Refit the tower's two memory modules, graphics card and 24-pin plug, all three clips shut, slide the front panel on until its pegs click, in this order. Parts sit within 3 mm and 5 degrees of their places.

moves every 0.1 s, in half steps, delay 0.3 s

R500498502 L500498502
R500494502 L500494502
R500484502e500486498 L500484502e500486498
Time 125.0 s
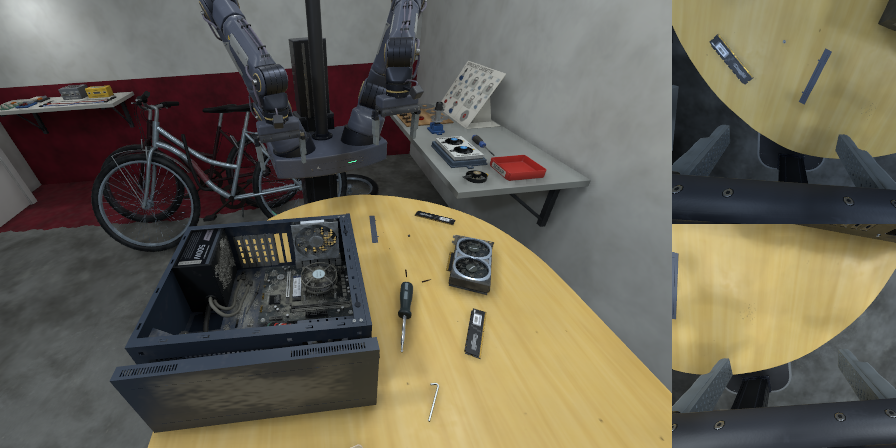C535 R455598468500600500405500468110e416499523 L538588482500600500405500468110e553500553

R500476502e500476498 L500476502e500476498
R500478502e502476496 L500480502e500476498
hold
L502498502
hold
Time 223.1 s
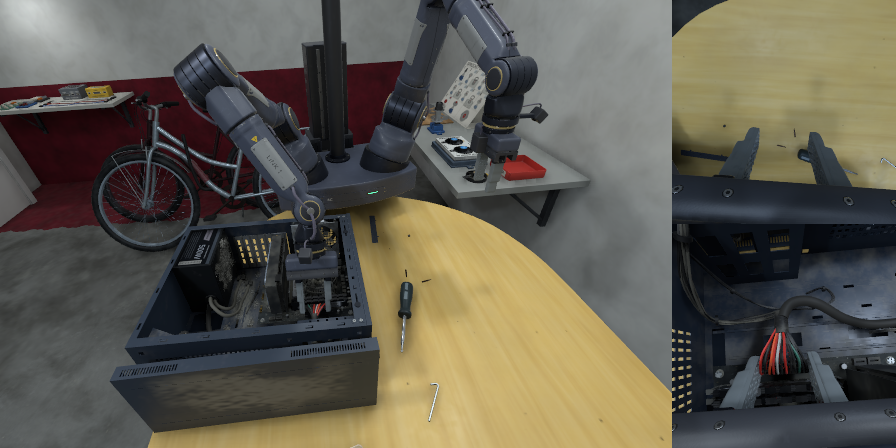C535 R480643370503591458400499491047e436527413 L581592417500600500508500400050e561494482

hold
R500532496 L500500498
R501536494
R501538492
R503540492
hold
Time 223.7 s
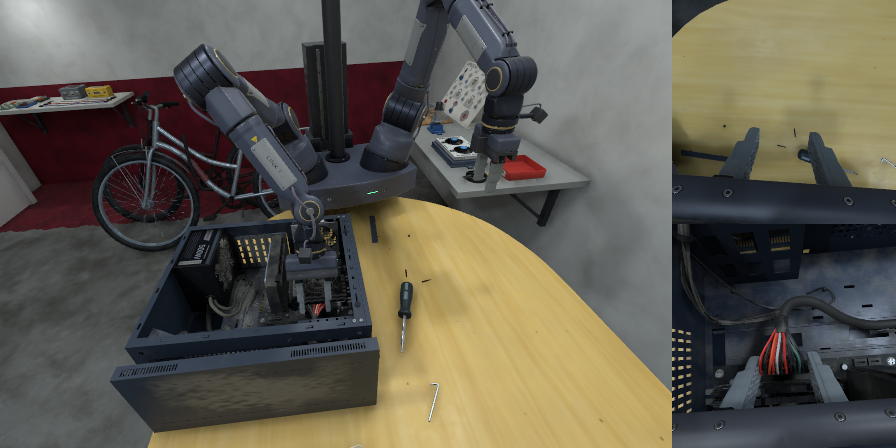C535 R480643370503590457400499491047e436527413 L581593417500600499508499400050e561494482

R500502496500500500500
hold
L500498500
hold
hold
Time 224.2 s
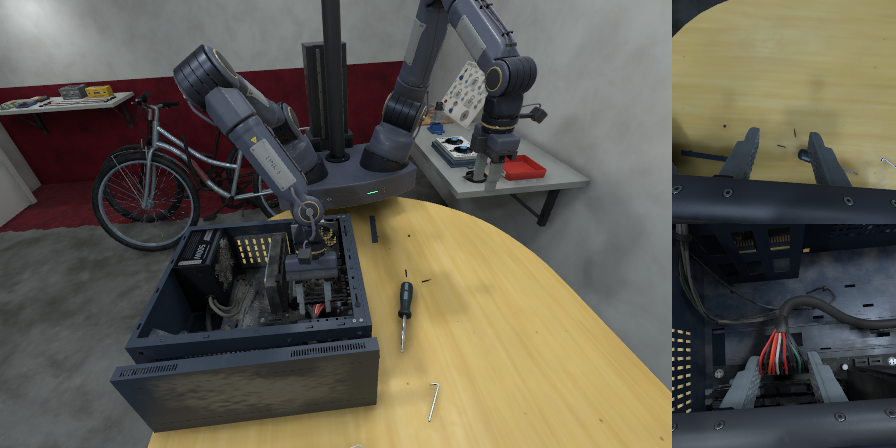C535 R480643370503591458400500491047e436527413 L581593417500600500508500400050e561494482

R501512494
R501522492
R501530490
R501540488
R501546488
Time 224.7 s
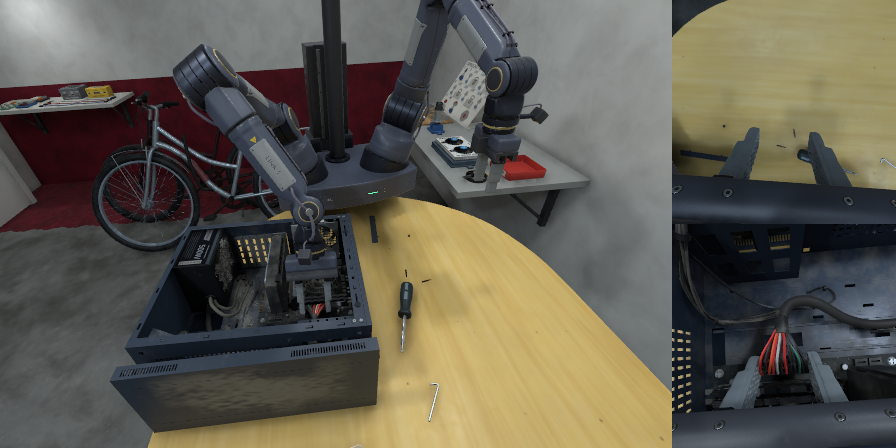C535 R480643370503591458400500491047e436527413 L581593417500600500508500400050e561494482

R502552486
R500504496
hold
hold
hold
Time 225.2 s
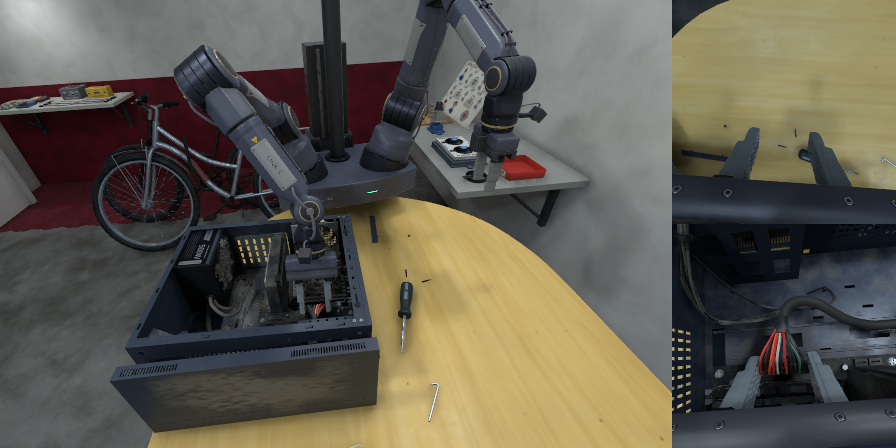C535 R480644370503590457400499491047e436528413 L581592418500600499508499400050e561494482

hold
R503504494496500500516
hold
hold
hold
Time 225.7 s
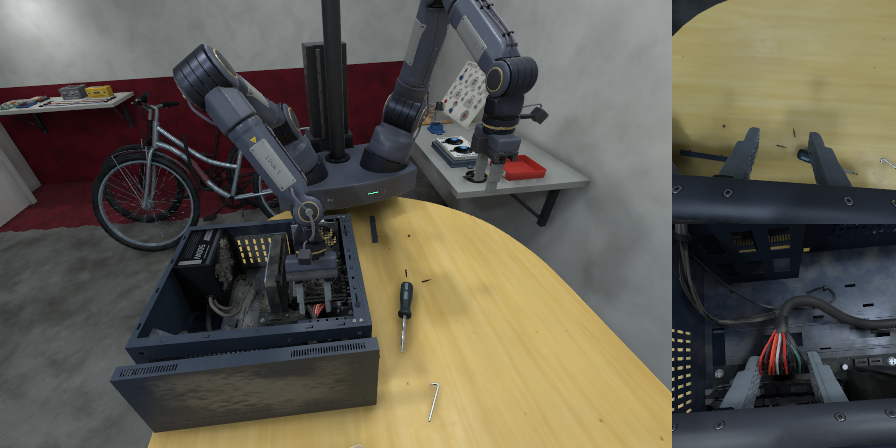C535 R480643370503591458400500491047e436527413 L581593417500600500508500400050e561494482

hold
R498490502502494502500
R498482500503488506500
R497466492507476513500
R496450485510464517500
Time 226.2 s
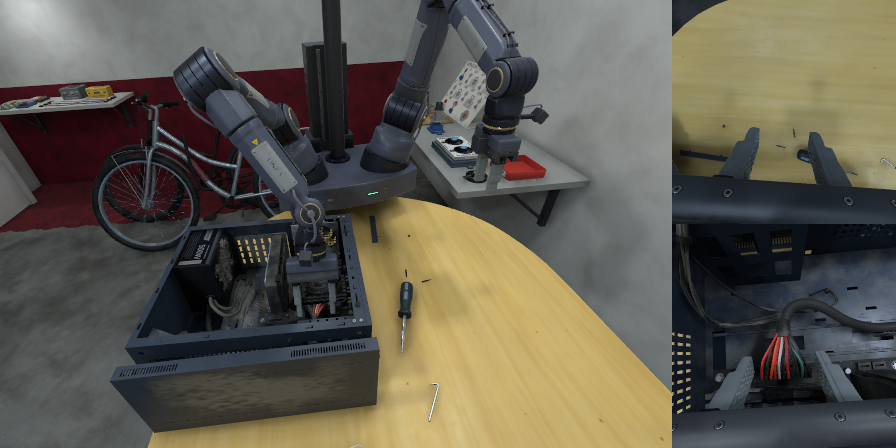C535 R481644369504590457400499491063e436528413 L581593417500600500508500400050e561494482

R490438479514456518500e462486518
R483432474516452518500e444500513
R478430469516448518500e448506510
R478428465516444518500
R476428461518442516532
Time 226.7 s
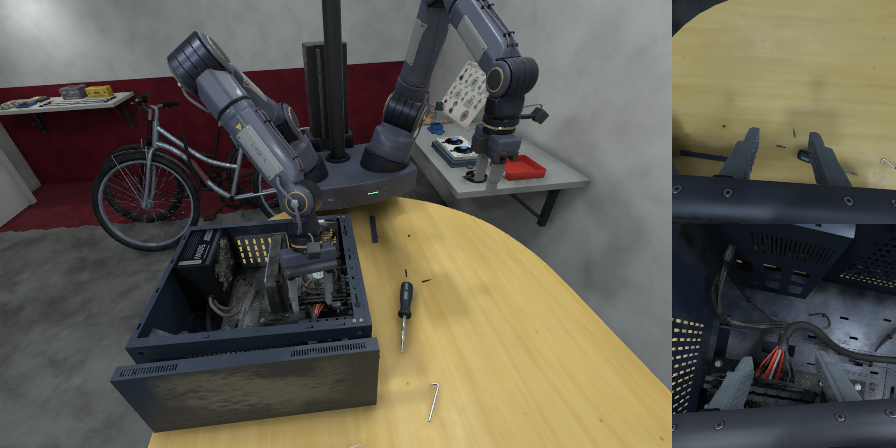C535 R479632365502594466408489462063e433522417 L581593417500600500508500400050e561494482

R475432459518442514500
R473446453517444512500
R469460442517442512500
R466474433517442510500
R464482427515442506500
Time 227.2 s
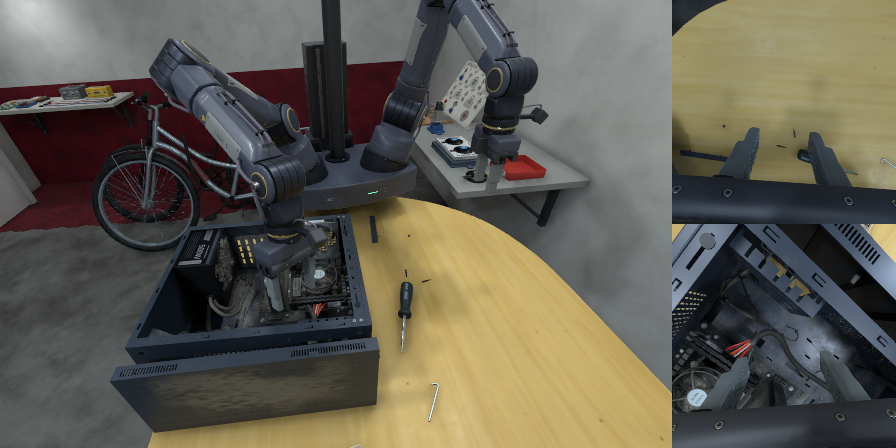C535 R473614355501599483440487421080e423525419 L581593417500600500508500400050e561494482

R466486429515446506500
R468488434514450504500
R472490444512456501500
R479492459508468501500
R489494476504480502500
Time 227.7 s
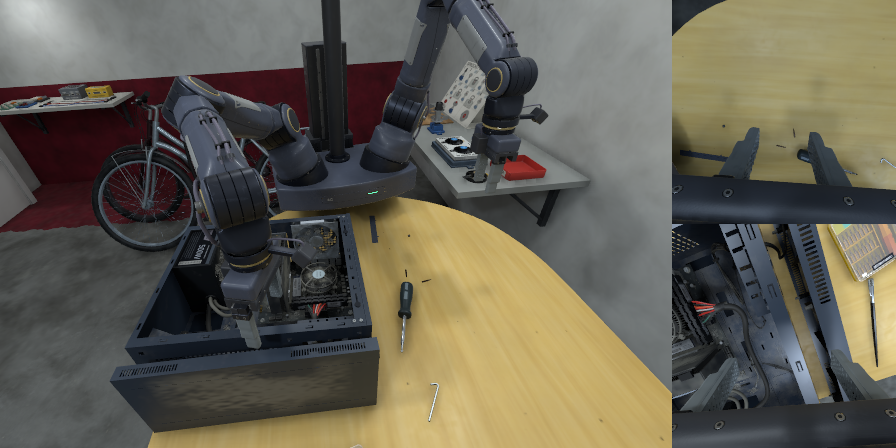C535 R464608337500600500488499401095e428538409 L581593417500600500508500400050e561494482

hold
R498498500
hold
hold
R500510502500500500489
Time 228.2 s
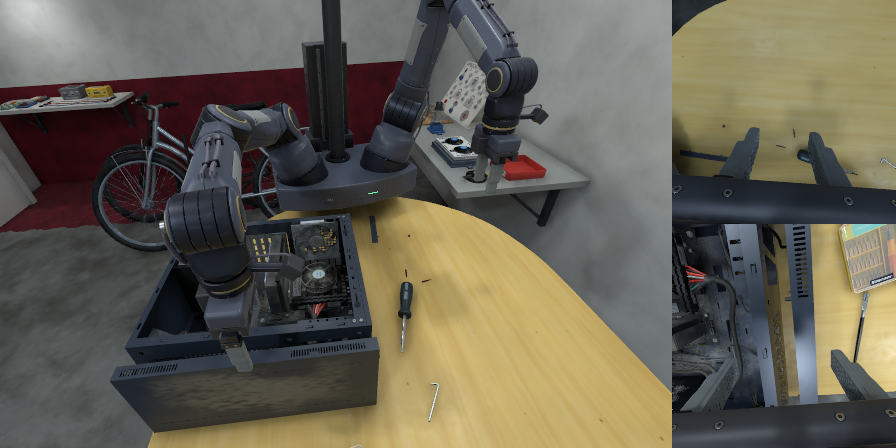C535 R460607329499600506509506401095e441550402 L581593417500600500508500400050e561493482

R500524502
R498548504
R498566504
R498578504
R499580506e487544490
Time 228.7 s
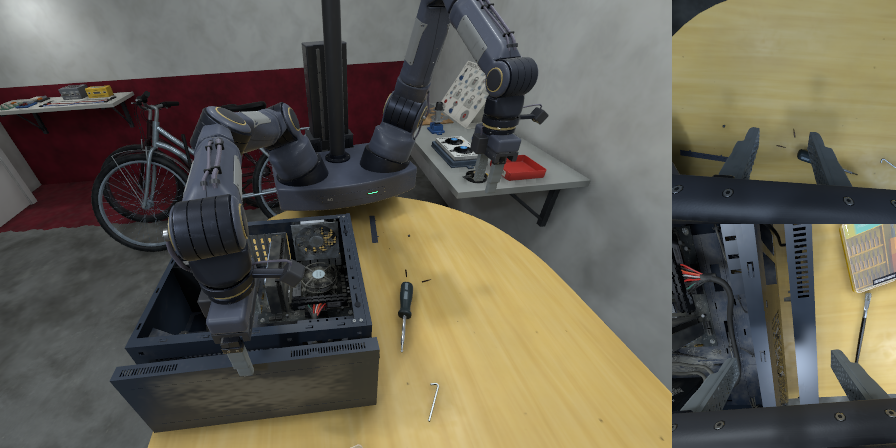C535 R460610329499600505509506401091e440551402 L581593417500600500508500400050e561494482

R497564508e487538492
R497546512500500498500e489522495
R494522513
R496508514500500500500
R497502512
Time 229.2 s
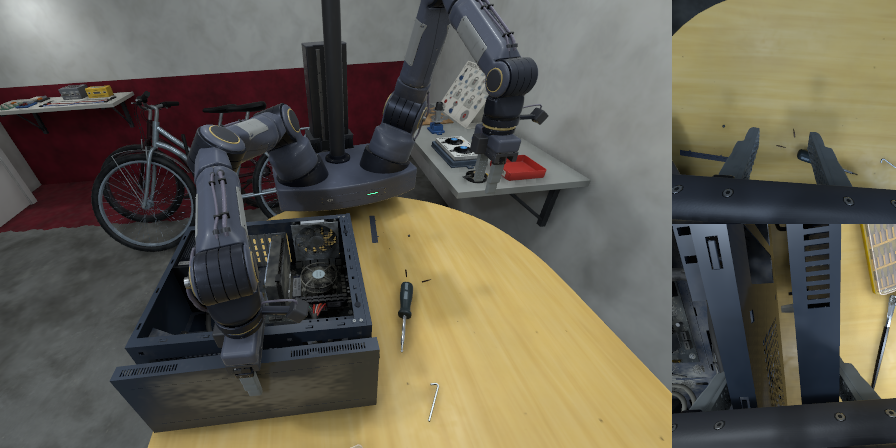C535 R459629330499600506509506401084e436559401 L581593417500600500508500400050e561494482

R497500508
R497498506
hold
hold
hold
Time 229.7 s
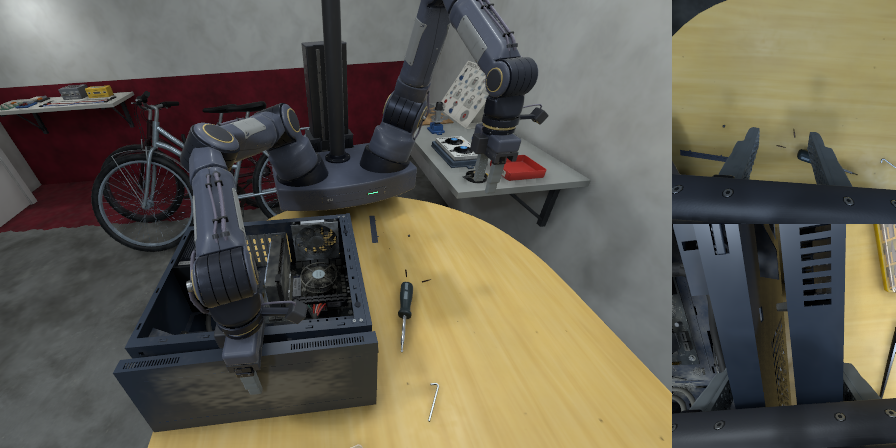C535 R458632332499600506509506401084e433558401 L581593417500600500508500400050e561494482

R502498502500500500460
R500498502500500500460
R500498502500500500460
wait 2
R502498504500500500460
R502496504500500500460
R501496506502500500460
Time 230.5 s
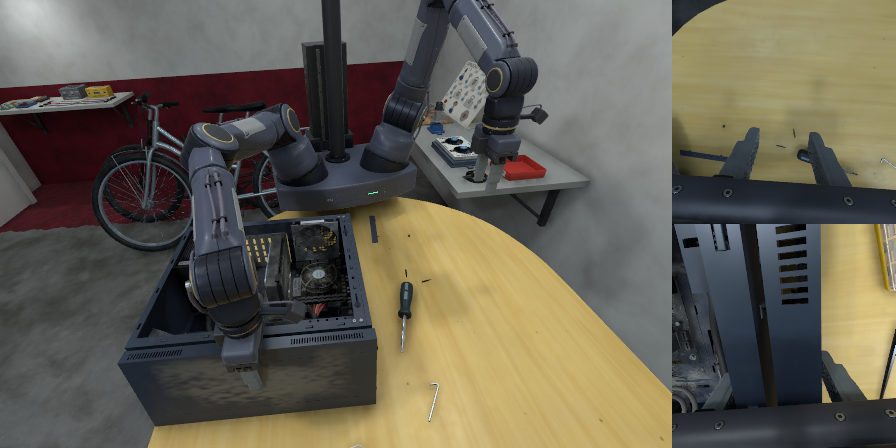C535 R458632332499600506509506401062e433558401 L581593417500600500508500400050e561494482

R501496508506500501460
R499496508508500501460
R499496512512500501460
R499496512512500501460
R499496512512500501460
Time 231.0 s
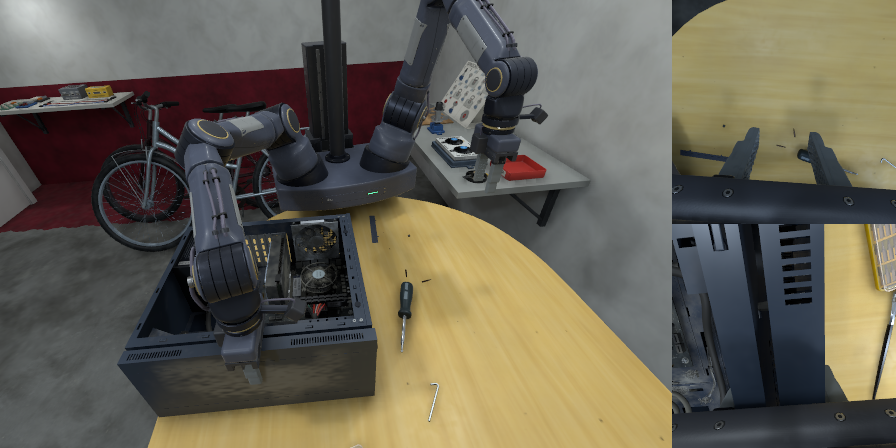C535 R458632331500600501509501400044e431556402 L581593417500600500508500400050e561494482

R499496512514500502460
hold
hold
hold
hold
hold
hold
hold
hold
hold
hold
hold
hold
hold
hold
hold
hold
R499496512514500502500
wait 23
R497496512
hold
hold
R496496514
hold
R496494514
hold
hold
R496494514514500502530
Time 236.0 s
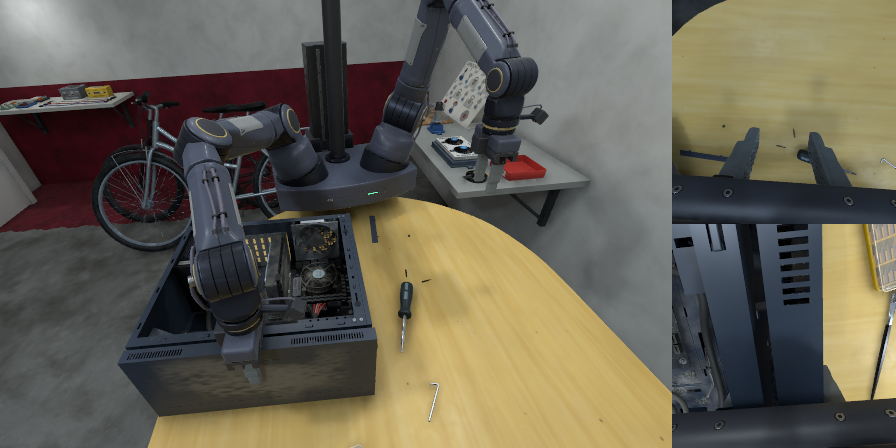C535 R458632331500600500509500400044e430556402 L581593417500600500508500400050e561494482

hold
hold
hold
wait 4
R500492504
R500482502
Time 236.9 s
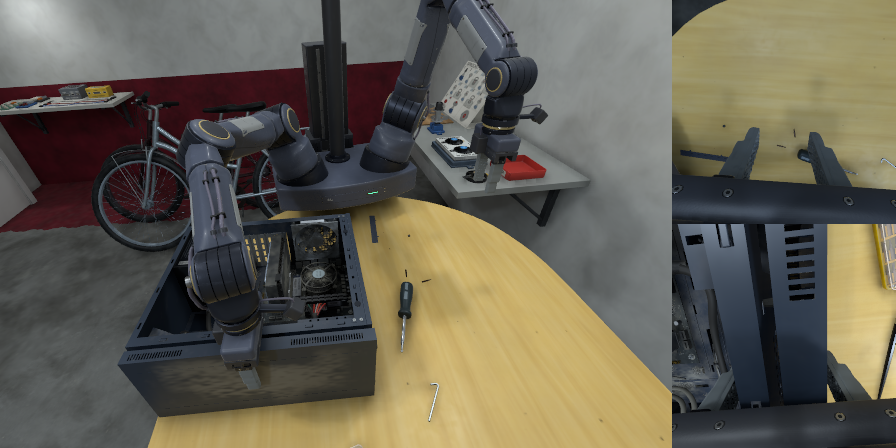C535 R457631332499600505509505400074e432557402 L581593417500600500508500400050e561494482

R502460502498500500500
R502436500496500500500
R504420502496500500500
R504418502496500500500
R502430502
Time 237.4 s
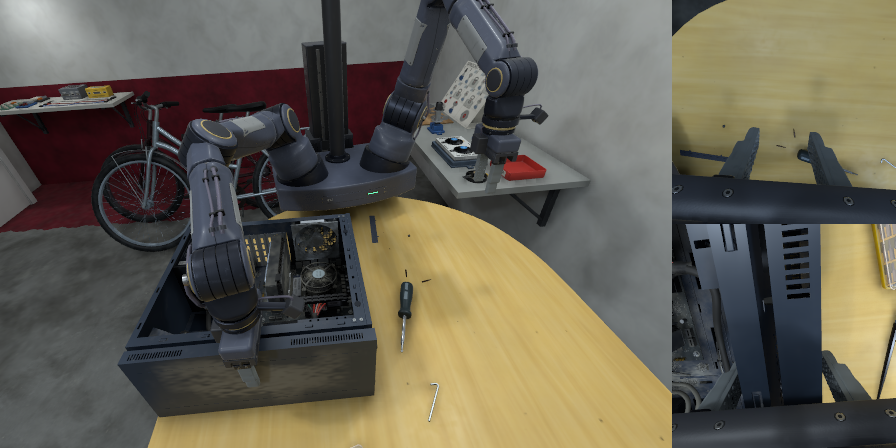C535 R457628332499600506509506401074e432555402 L581593417500600500508500400050e561494482

R500452502
R502474502
R500488502
hold
R500498502
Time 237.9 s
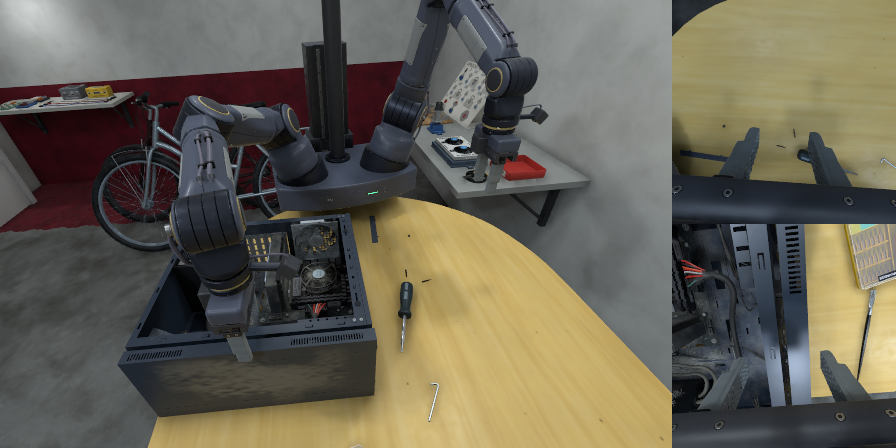C535 R458610332499600503509503400074e433546404 L581593417500600500508500400050e561494482

hold
R499500506
R501500512
R500502520
R501506528e470490513
R500512530
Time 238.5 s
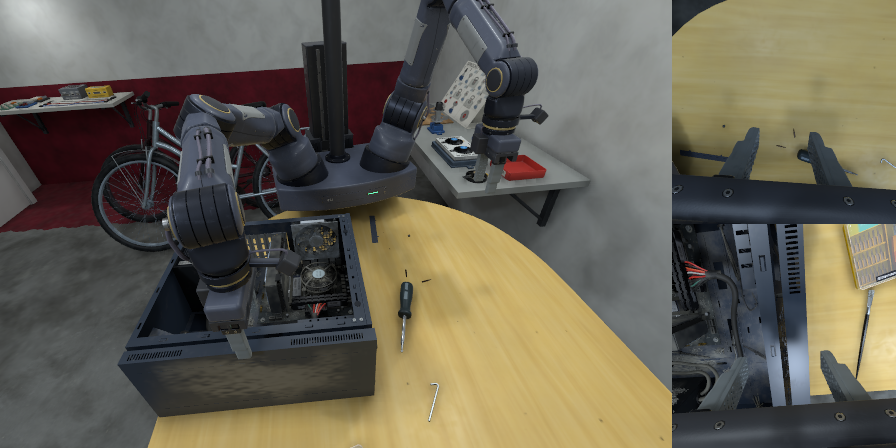C535 R458608332499600503509503400074e433546405 L581593417500600500508500400050e561494482

R499516522
R500516514
R501510506
R500506504
R498506504
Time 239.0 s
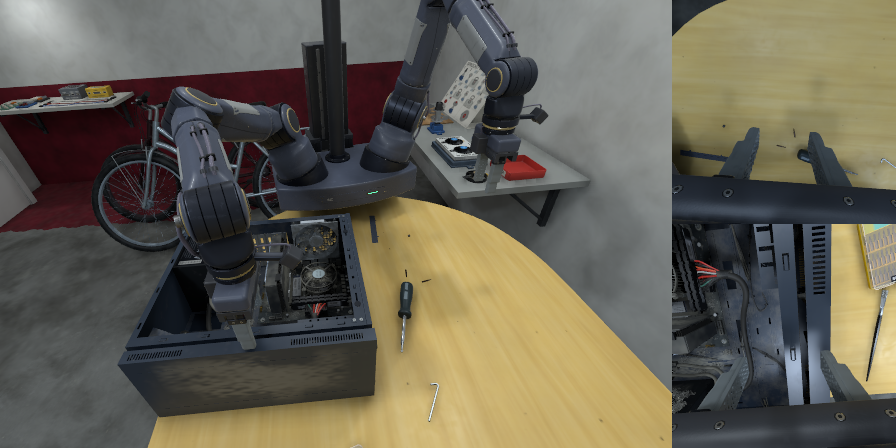C535 R458611338499600503509503400074e427543407 L581593417500600500508500400050e561494482

R494506503
R492506503
R492506503
R494506503502500502500
hold
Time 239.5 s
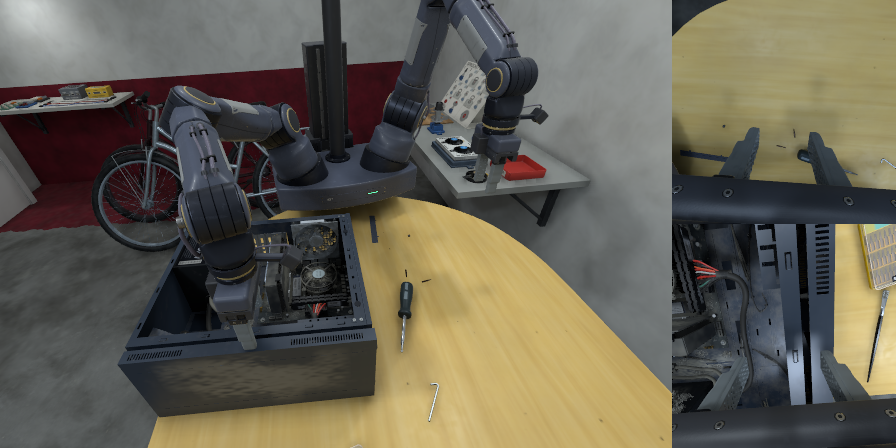C535 R458612338500600502509502400074e426543408 L581593417500600500508500400050e561494482

hold
R494506503
R494504503
R494500503
R498494502
R501484492504500500500
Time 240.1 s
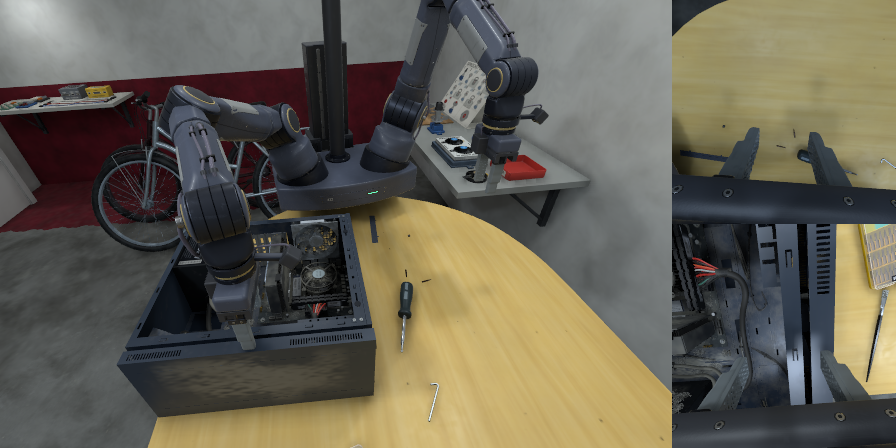C535 R458612338499600502509502400074e425542408 L581593417500600500508500400050e561494482

R506478481504500500500
R508494471504500500500
R506522470504500500500
R502556484
R500578498502500500460
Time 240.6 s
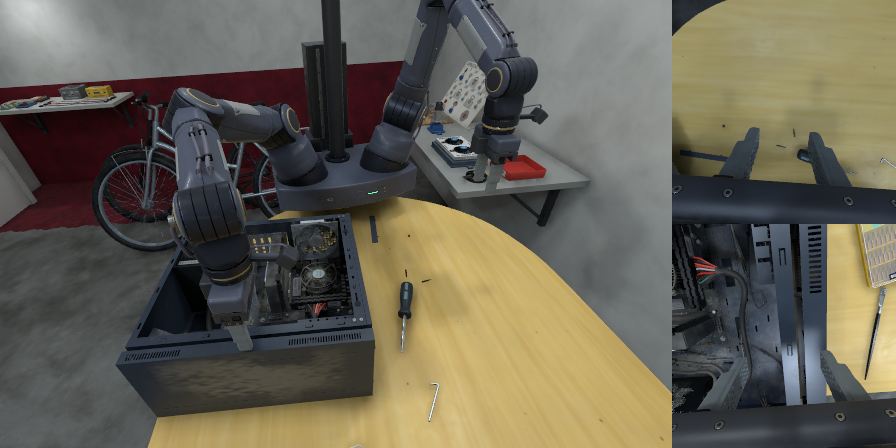C535 R457609336499600504509504400074e429544406 L581593417500600500508500400050e561494482

R498584504500500500460
R499576506500500500460
R499548506
R500524504498500500460
R500508504498500500460
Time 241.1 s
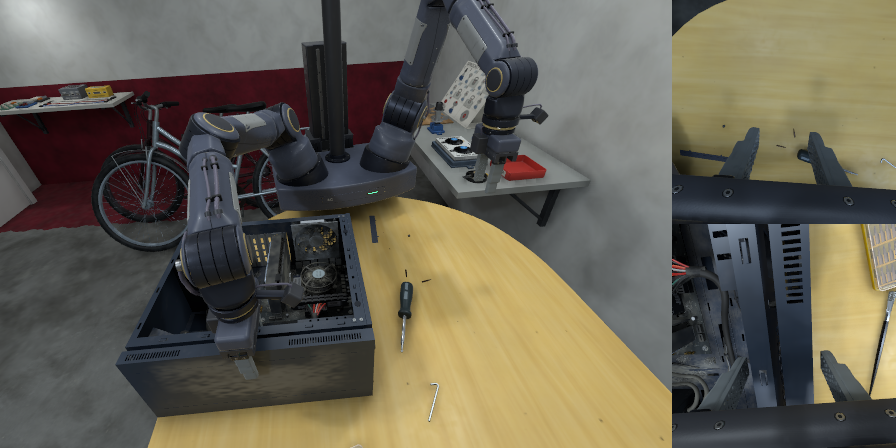C535 R458624332499600507509507401074e434554402 L581593417500600500508500400050e561494482

R500506500500500500460
R500504502508500501460
R500504504510500501460
hold
hold
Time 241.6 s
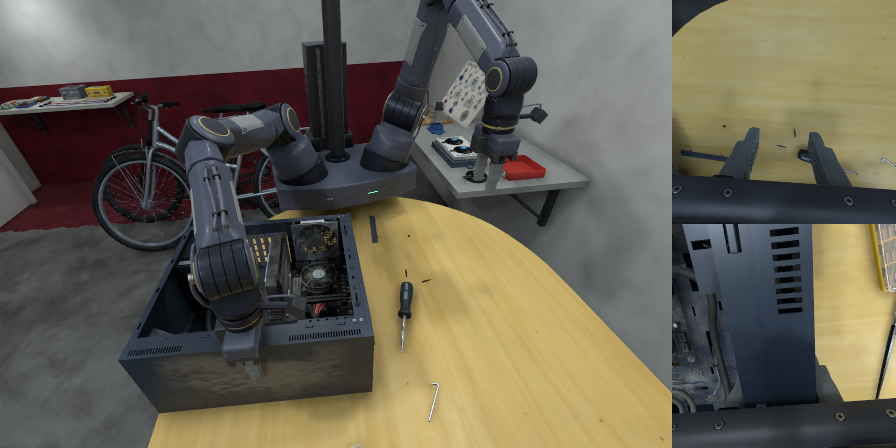C535 R458631332499600502509502400041e431555402 L581593417500600500508500400050e561494482

R499502506
hold
hold
R499502506514500502534
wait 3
R501498506
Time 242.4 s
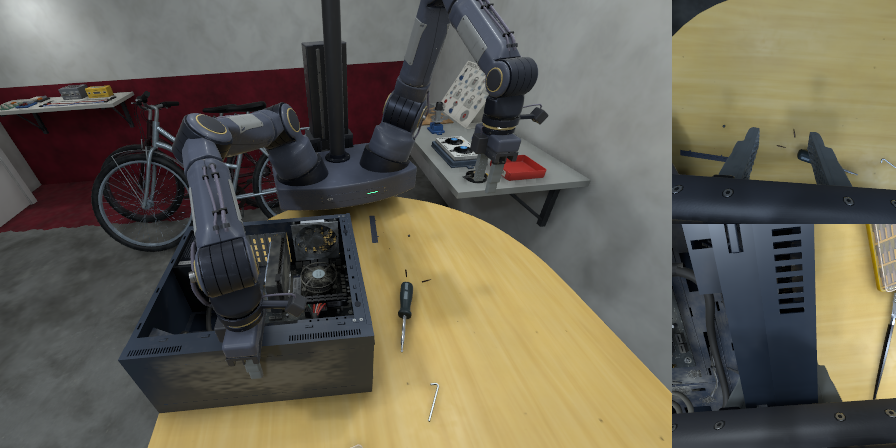C535 R458631332500600500509500400040e430554403 L581593417500600500508500400050e561494481

hold
R499494506
R500486504
R500472502498500500500e496494502
R500448502
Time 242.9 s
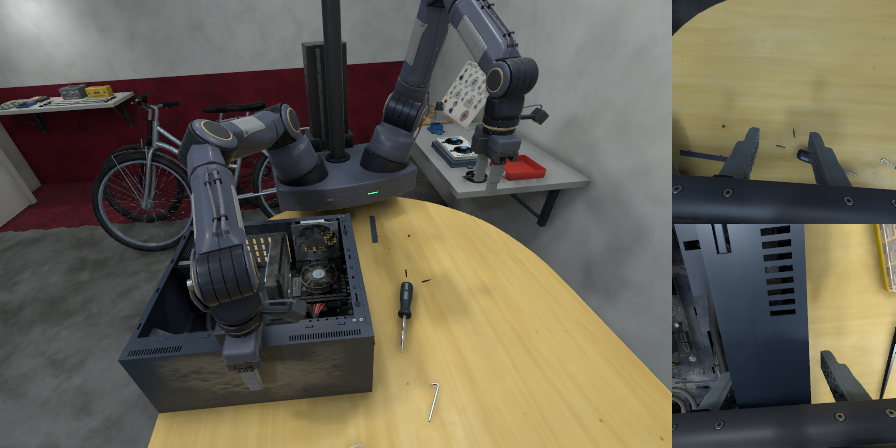C535 R458631332499600506509506401074e433557402 L581593417500600500508500400050e561494482

R500428502496500500500
R502418500
R502422502498500500500
R500438502498500500500
R500462502
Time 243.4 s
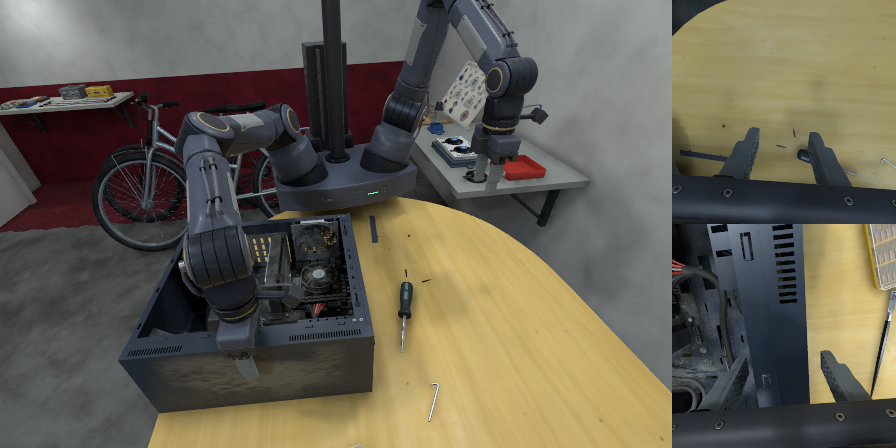C535 R458622332499600504509504400074e431552403 L581593417500600500508500400050e561494482

R502482502
hold
hold
hold
hold
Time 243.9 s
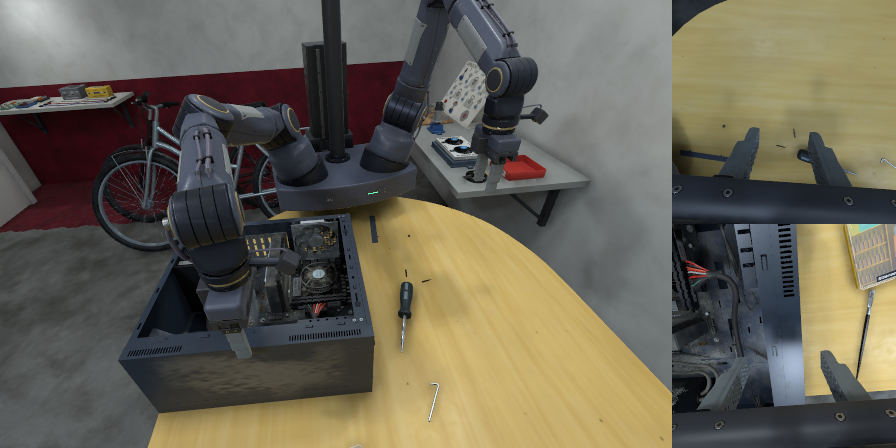C535 R458609332499600503509503400074e433546405 L581593417500600500508500400050e561494482

R499500510
R498500520
R496504532
R495508538
R496514532
R497516522
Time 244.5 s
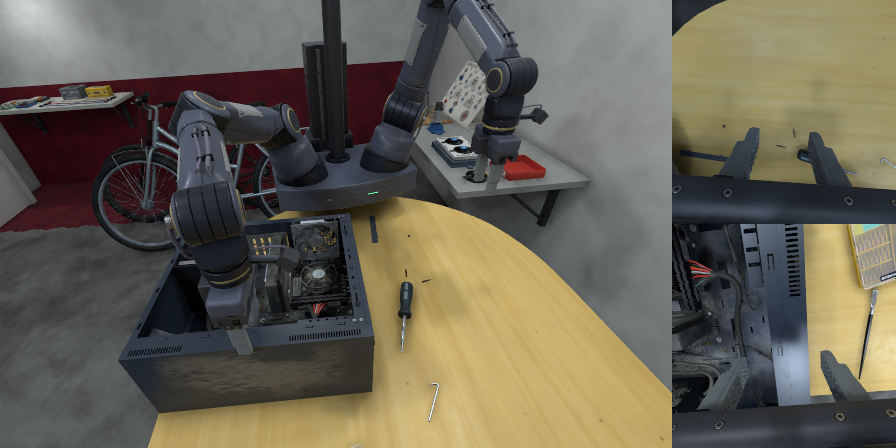C535 R458609335499600503509503400074e431544406 L581593417500600500508500400050e561494482

R499514512
R500508504e494510499
R500508500500500502500
R500508498
R500508496
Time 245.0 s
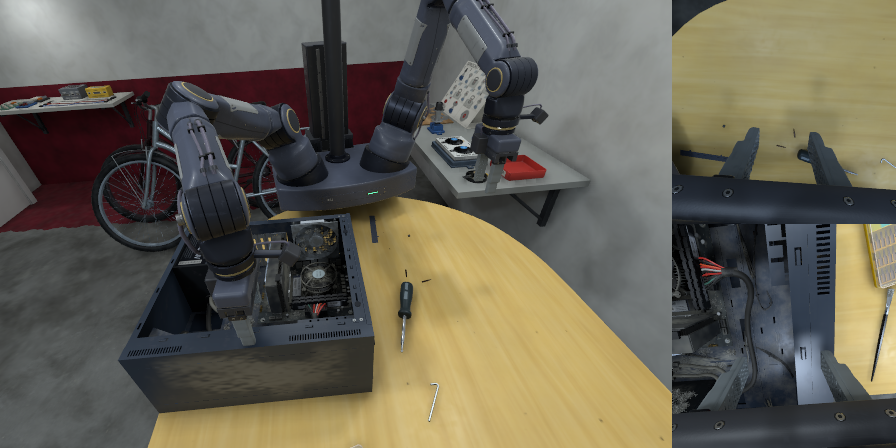C535 R457612340500600502509502400074e425541409 L581593417500600500508500400050e561494482

R501508494
hold
R498508496
hold
R500508498502500500500
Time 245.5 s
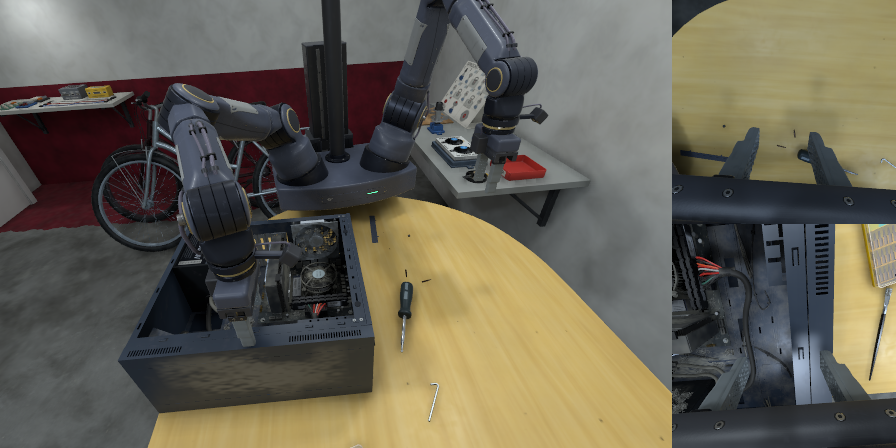C535 R457612339499600502509502400073e425542408 L581593417500600500508500400050e561494482

hold
hold
R500502502
R500494504
R499476510
R500452520
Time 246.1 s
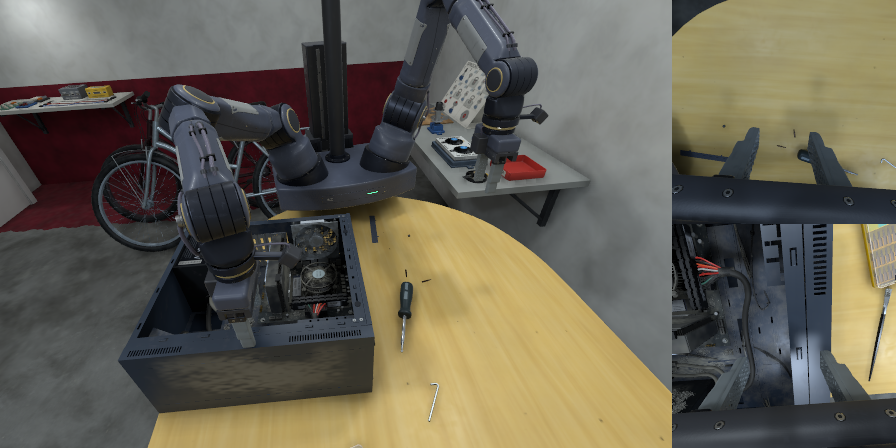C535 R457612339499600502509502400073e425542408 L581593417500600500508500400050e561494482

R499428526
R497418528
R499420526
R499426522
R500448518e497484512
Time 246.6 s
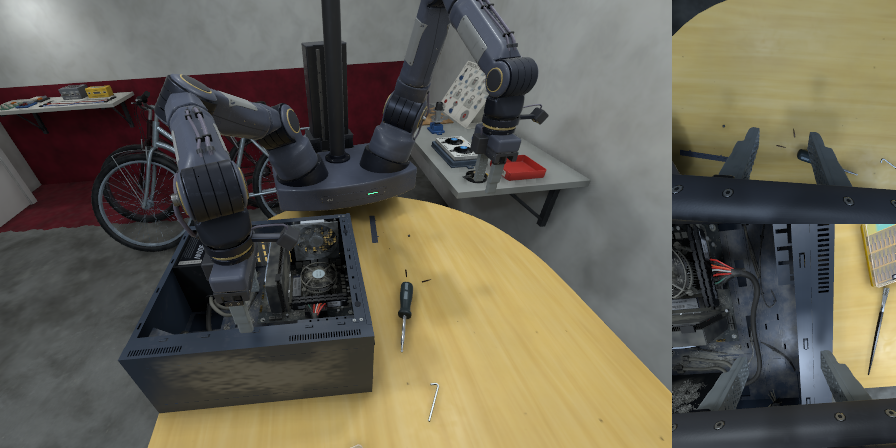C535 R457603342499600502509503400074e424536411 L581593417500600500508500400050e561494482

R501466512
R499484506
hold
hold
hold
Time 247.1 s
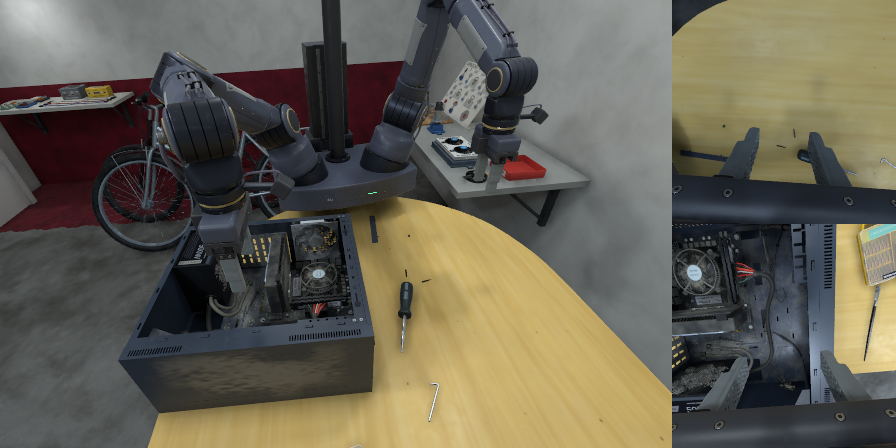C535 R457587347499600503509503400074e423529416 L581593417500600500508500400050e561494482

hold
hold
hold
hold
hold
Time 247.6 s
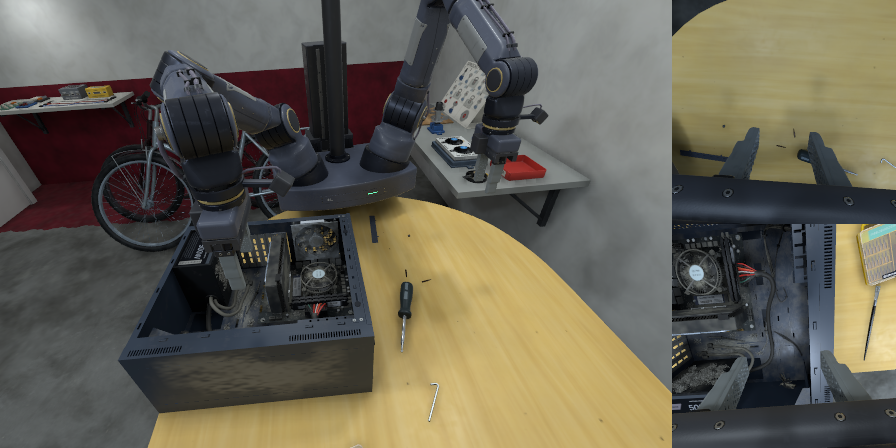C535 R457587347499600503509503400074e423529416 L581593417500600500508500400050e561494482

hold
hold
hold
